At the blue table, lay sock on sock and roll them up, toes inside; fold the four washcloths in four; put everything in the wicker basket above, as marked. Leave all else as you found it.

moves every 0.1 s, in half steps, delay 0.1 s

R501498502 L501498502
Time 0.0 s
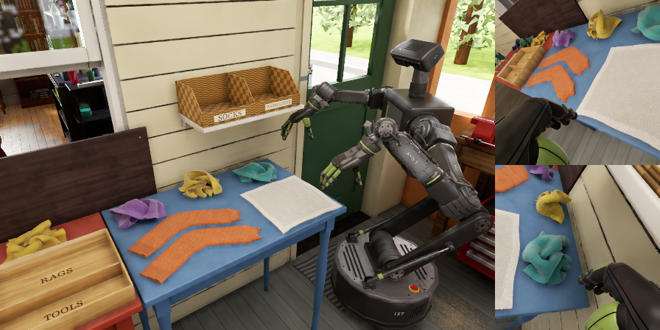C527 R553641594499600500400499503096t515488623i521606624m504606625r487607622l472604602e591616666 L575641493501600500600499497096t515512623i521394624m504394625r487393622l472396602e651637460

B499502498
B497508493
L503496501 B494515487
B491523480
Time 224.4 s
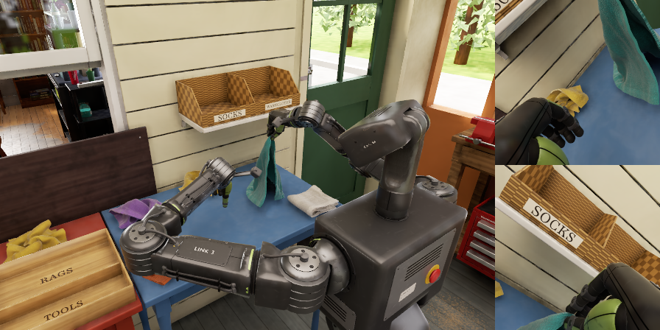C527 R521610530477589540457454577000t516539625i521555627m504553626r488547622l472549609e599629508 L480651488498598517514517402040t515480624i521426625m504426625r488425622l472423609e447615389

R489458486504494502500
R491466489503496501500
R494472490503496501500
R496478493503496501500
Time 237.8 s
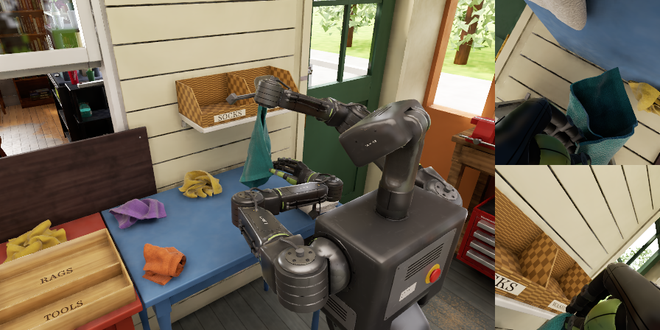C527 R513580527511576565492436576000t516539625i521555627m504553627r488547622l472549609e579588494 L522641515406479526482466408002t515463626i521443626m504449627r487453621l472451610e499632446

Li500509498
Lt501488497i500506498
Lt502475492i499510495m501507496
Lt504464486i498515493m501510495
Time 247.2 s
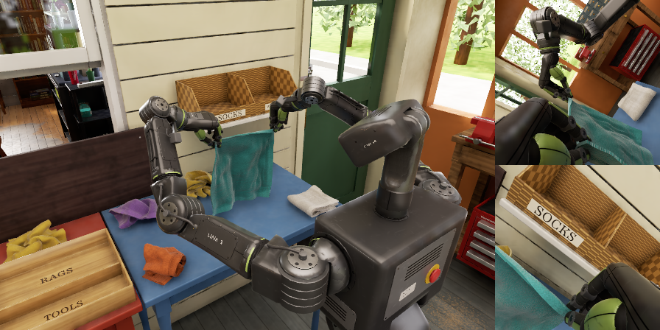C527 R524606530485597522448474581000t518545624i521558628m505542621r488547622l472549609e609604509 L473606497522588542411536473000t517457624i525444627m505449627r488449620l472451610e460616418

R491530513 L499530513496502498500
R497532507499500498500 L500532507495504496500
R503534498498500497500 L505534497495504496500
R510534489495500496500 L511536488496504498500
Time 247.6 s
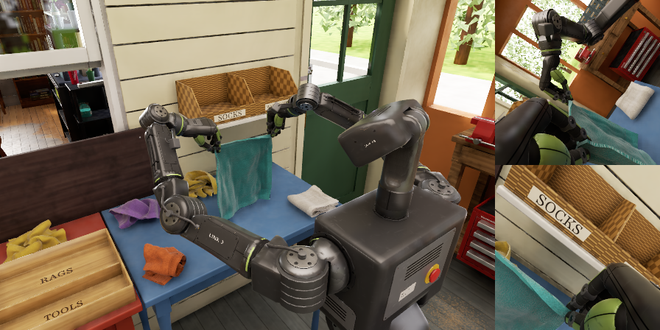C527 R522612533487597521448475582000t518545624i521558628m505542621r488547622l472549609e609607509 L473612499525588540411538473000t517457624i525444627m505449627r488450620l472451610e461617420

R515534479495502496500 L515534479496504498500
R518532472495502496500 L518532472496504498500
R520532468495500496500 L519532467495504496500
R522534464493500497500 L522532464495506496500
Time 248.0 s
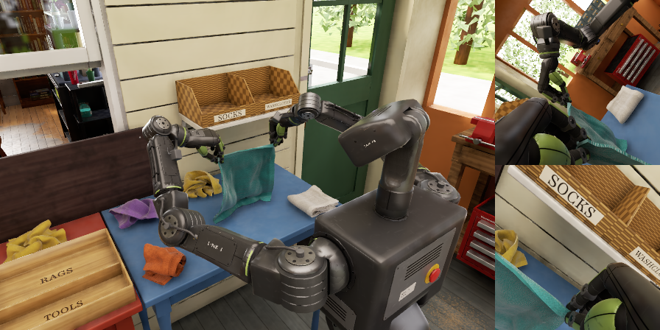C527 R525620529490598518448479583000t518545624i521558628m505542621r488547622l472549609e611611510 L476620495528589536411538475000t517457624i525444627m505449627r488450620l472451610e459626417

R526532462493500497500 L526532462496506498500e486536471
R526530462495500496500e517510501 L527532461496506498500
R524530463495500496500e517510501 L524532463495504496500
R522530464492500495500e514508500 L522530467495504496500
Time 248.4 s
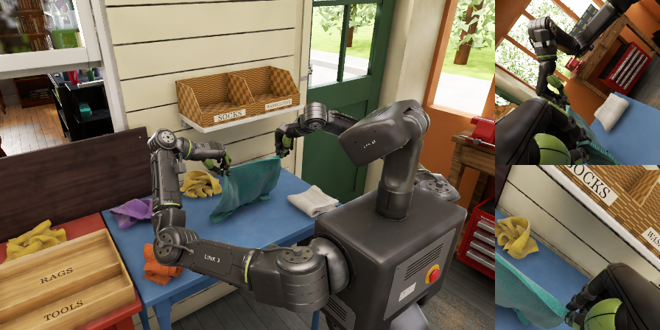C527 R530627521492599514448484584000t518545624i521558628m505542621r488547622l472549609e615614510 L481627487532589532411540477000t517457624i525444627m505449627r488450620l472451610e456634410

R520530468492500495500e510514501 L522530467494504499500
R521530470492500495500e510516501 L522530467494504499500
R521528470492500495500e512510500 L520528468496504498500
R520530468492500495500e509512499 L520530468495504496500e498522489
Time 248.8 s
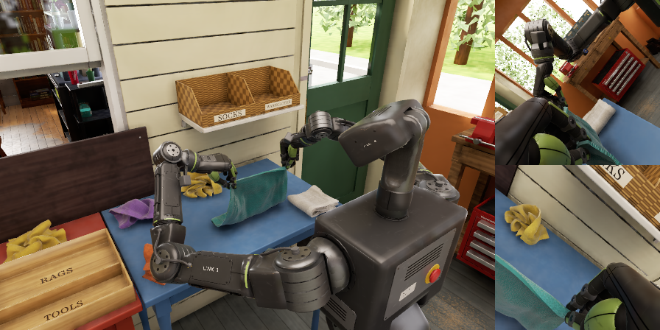C527 R535635513495600508447490584000t518545624i521558628m505542621r488547622l472549609e618617511 L486635479534590527411541479000t517457624i525444627m505449627r488450620l472451610e455643403

R522528467492500495500 L522528467495504496500
R520526468492500495500 L522526467496504498500
R520526468492500495500 L522528467494504499500
R521524470494500494500e513500501 L521524470496504498500
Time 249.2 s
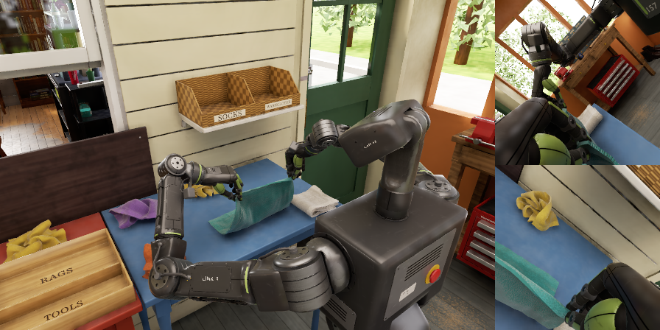C527 R538641507498600504447496585000t518545624i521558628m505542621r488547622l472549609e620620511 L490641473537590524411542480000t517457624i525444627m505449627r488450620l472451610e455648399

R519522474494500494500e513488499 L519522474497504499500
R515518476495500496500e512490500 L517518478497504499500
R513514480496500498500 L513514480
R509510485496500498500 L509510485497502499500
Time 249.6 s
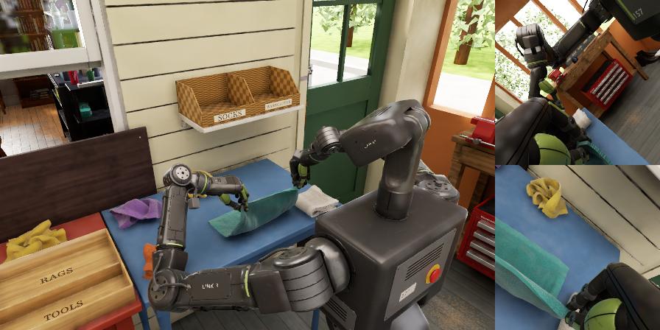C527 R542646501502600499447501585000t518545624i521558628m505542621r488547622l472549609e622619510 L495646467538590520411542481000t517457624i525444627m505449627r488450620l472451610e455652394

R507506488496500498500 L507508488
R505504492 L506504491
L504500495
R503498498 L502498499499500498500
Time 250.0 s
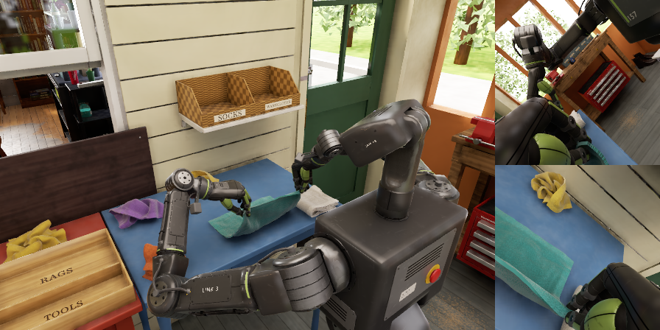C527 R544648499503600497447504585000t518545624i521558628m505542621r488547622l472549609e623620510 L496649465539590519411542481000t517457624i525444627m505449627r488450620l472451610e455653392

hold
R502498499 L502498499
L502498496
R505498492499498498500 L506498491
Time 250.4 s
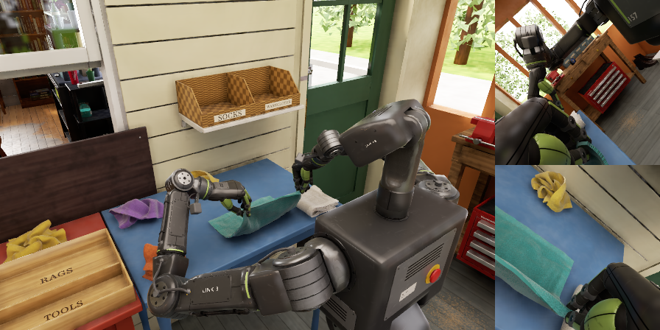C527 R544648499503600497447504585000t518545624i521558628m505542621r488547622l472549609e623620510 L496649465539590518411543481000t517457624i525444627m505449627r488450620l472451610e455653392

R509498485497498499500 L509498485500502500500
R515498476497500499500e509488499 L514498477
R519500471496500498500e511476498 L518498472498502501500
R518500469493498497500e511478498 L518500469497504499500
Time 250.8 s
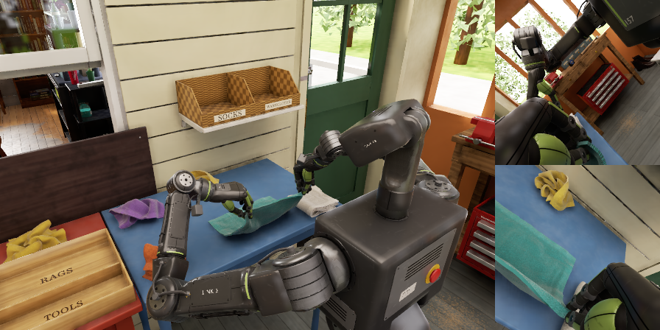C527 R546649496503600496446506584000t518545624i521558628m505542621r488547622l472549609e623619510 L498649462540590518411543482000t517457624i525444627m505449627r488450620l472451610e455654390

R517500470493498497500e504494500 L518500472497504499500
R515498476e502494499 L514498477
R513500482496500498500e503488498 L510500482497502499500
R508498490 L507498488
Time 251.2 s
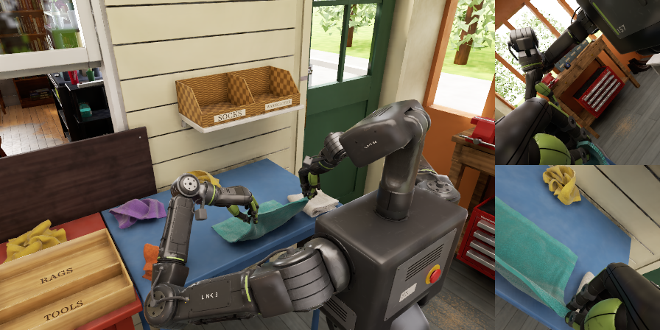C527 R549649490505600492446509583000t518545624i521558628m505542621r488547622l472549609e625616510 L501649456540590516411542483000t517457624i525444627m505449627r488450620l472451610e454655386

hold
hold
hold
hold
